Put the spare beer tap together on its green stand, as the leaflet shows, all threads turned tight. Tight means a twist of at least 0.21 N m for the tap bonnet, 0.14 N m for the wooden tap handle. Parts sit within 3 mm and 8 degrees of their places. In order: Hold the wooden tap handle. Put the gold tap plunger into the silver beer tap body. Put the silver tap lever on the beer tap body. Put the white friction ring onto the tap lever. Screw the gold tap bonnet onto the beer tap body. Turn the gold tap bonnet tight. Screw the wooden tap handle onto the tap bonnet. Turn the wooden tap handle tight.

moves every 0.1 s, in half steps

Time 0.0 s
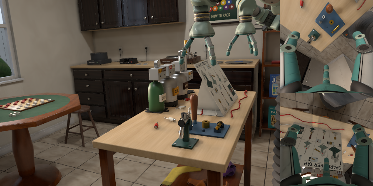C512 R633524577500600500429500430142t500418647i571541647m429541647e684482624 L561523501500600500571500570142t500582647i571459647m429459647e602466443

R504498500 L504496500
B500502500
B498507500
L503498499 B497513500
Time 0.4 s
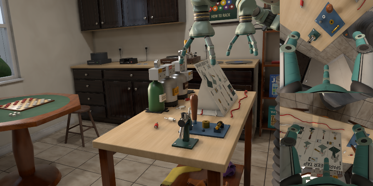C512 R633524577500600499428500430142t500418647i571541647m429541647e683482623 L560523500500600500571500570142t500582647i571459647m429459647e601466442

B495521500
B493528500
B491535500
B490541500
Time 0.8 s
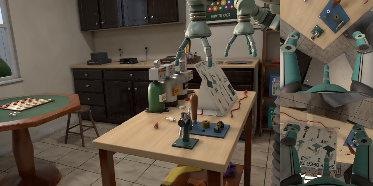C512 R627524566500600500429500430142t500418647i571541647m429541647e678482614 L554523489500600500571500570142t500582647i571459647m429459647e596466433

B489546500
B488551500
B487555500
B486559500
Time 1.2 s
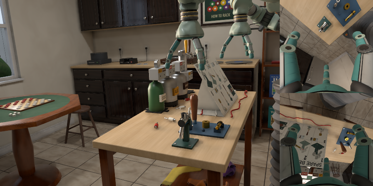C512 R615524548500600500429500430142t500418647i571541647m429541647e667482596 L542523471500600500571500570142t500582647i571459647m429459647e585466416

B485562500
B484565500
B484566500
B484567500
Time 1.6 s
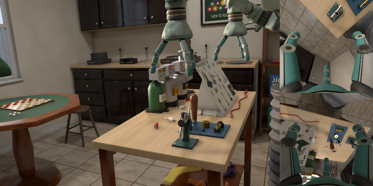C512 R601524524500600500428500430142t500418647i571541647m429541647e653482574 L528523448500600500571500570142t500582647i571459647m429459647e571466393

B484566500
B484566500
R504498502 B485563500
B486561500
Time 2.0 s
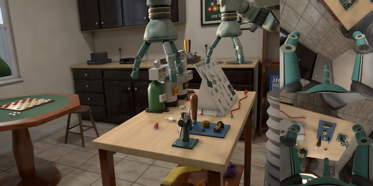C512 R586524502500600500428500430142t500418647i571541647m429541647e639482551 L513523425500600500571500570142t500582647i571459647m429459647e556466370

B486558501
B487554501
B488549500
B489544500
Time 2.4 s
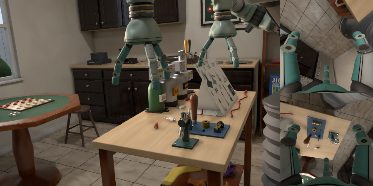C512 R576524485501600500429500430142t500418647i571541647m429541647e626482532 L503523408500600500571500570142t500582647i571459647m429459647e544466351

B491538500
B492531500
B494525500
B496518500
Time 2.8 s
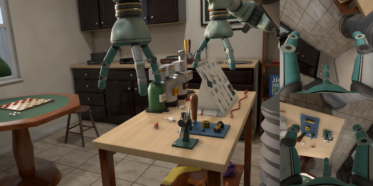C512 R568524472500600500429500430142t500418647i571541647m429541647e619482520 L495523396500600500571500570142t500582647i571459647m429459647e537466339

B498511500
hold
hold
hold
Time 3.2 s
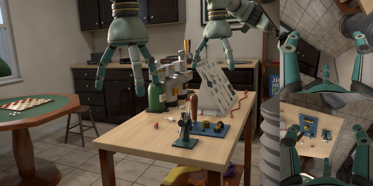C512 R567524471501600500429500430142t500418647i571541647m429541647e618482518 L494523395500600500571500570142t500582647i571459647m429459647e535465337

hold
hold
hold
hold
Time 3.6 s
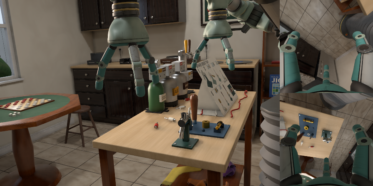C512 R567524471500600500429500430142t500418647i571541647m429541647e617482517 L494523395500600500571500570142t500582647i571459647m429459647e535466337

hold
hold
hold
hold
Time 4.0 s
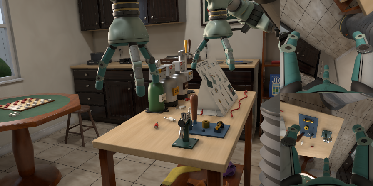C512 R567524471500600500429500430142t500418647i571541647m429541647e617482518 L494523395500600500571500570142t500582647i571459647m429459647e535466337

hold
R501504513500492500500t500502500i499499500m501499500
R498510530500482500500t500510500i492495500m508495500
R495518552500470500500t500512500i490494500m510494500
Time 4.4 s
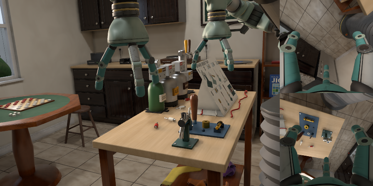C512 R567525474501600500432500426136t500424647i566538647m434538647e618482518 L494523394500600500571500570142t500582647i571459647m429459647e535466337

R493524571500460500500t500511500i490495500m509495500
R490532589500452500500t500507499i491495499m509495499
R487538601499450502500t500506500i491495500m509495500
R484540608499448502500t500505500i491494500m509495500
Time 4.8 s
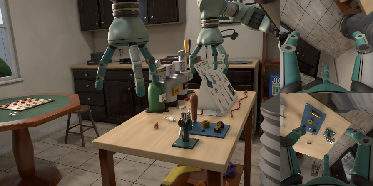C512 R564531488501600499453500412112t500435647i554532647m445531647e623484523 L494523395500600500571500570142t500582647i571459647m429459647e535466337

R484542613501448503500t500506500i490494500m510494500
R483542615502448501500t500507500i490494500m510494500
R485542616502448501500t500508500i490495500m510494500
R484542613502448501500t500508500i490494500m510494500
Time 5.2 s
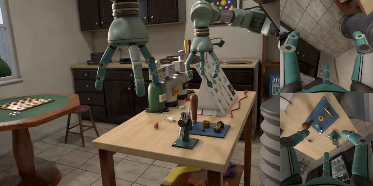C512 R561537504500600500477500403092t500442647i545526647m455526647e627487528 L494523395500600500571500570142t500582647i571459647m429459647e535466337

R484544613502448501500t500508500i490494500m510494500
R486550609502448501500t500508500i490494500m510494500
R488556599500448500500t500508500i489494500m511494500
R491566577500448500500t500511500i495497500m506497500
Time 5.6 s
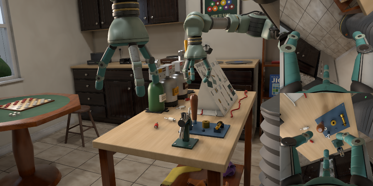C512 R558546523501600499509499400064t500453647i532518647m468518647e628492530 L494523395500600500571500570142t500582647i571459647m429459647e535466337

R494570550499450502500t500512500i495497500m505497500
R498564525501456503500t500512500i497498500m503498500
R502550510501466503500t500502499i496498499m504498499
R504530502502478501500t500509497i485491495m515491495
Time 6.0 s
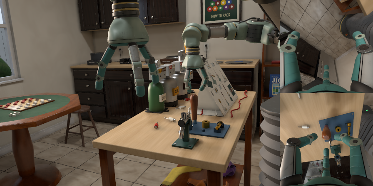C512 R557556528500600499531499405051t500464647i528516647m472516647e628498532 L494523395500600500571500570142t500582647i571459647m429459647e535466337

Rt500502500i498499500m502499500
Rt500511498i490494496m510494496
Rt500500501i507504502m493504502
Rt500500501
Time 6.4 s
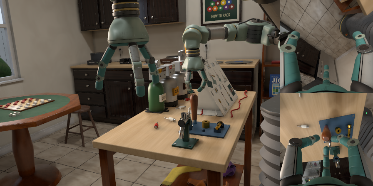C512 R557558528500600500535500406037t500470645i522512645m478512645e628499532 L494523395500600500571500570142t500582647i571459647m429459647e535466337

hold
hold
hold
R507496499
R507494499
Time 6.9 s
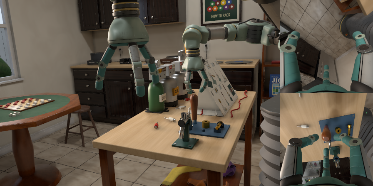C512 R557558528500600500535500406047t500468647i527516646m473516646e628499533 L494523395500600500571500570142t500582647i571459647m429459647e535466337

hold
hold
hold
R504512500
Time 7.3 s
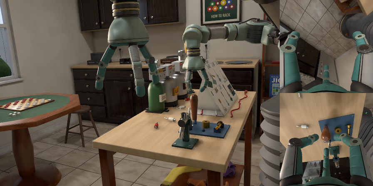C512 R557557528500600500535500406047t500468647i527516646m473516646e628498533 L494523395500600500571500570142t500582647i571459647m429459647e535466337

R504528502
R504548502
R502560501
R502560501
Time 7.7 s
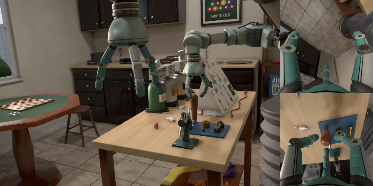C512 R557565528500600500535500406047t500468647i527516646m473516646e628502534 L494523395500600500571500570142t500582647i571459647m429459647e535466337

R503556499
R504542500
R505532498
R504518500
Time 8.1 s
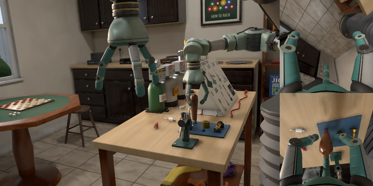C512 R557572528500600500535500406047t500468647i527516646m473516646e628507534 L494523395500600500571500570142t500582647i571459647m429459647e535466337

hold
hold
R503498499t500504500i497498500m503498500
Rt500512500i490494500m510494500
Rt500512500
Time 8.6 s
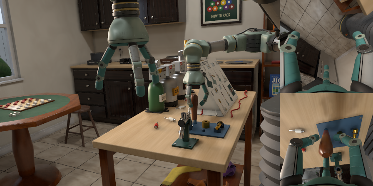C512 R558573528500600500535500406044t500470647i526515646m474515646e628508535 L494523395500600500571500570142t500582647i571459647m429459647e535466337

Rt500506500i495498500m505498500
Rt500503498i495497498m505497498
Rt500508496i490494495m511494495
Rt500512494i484491491m516490491
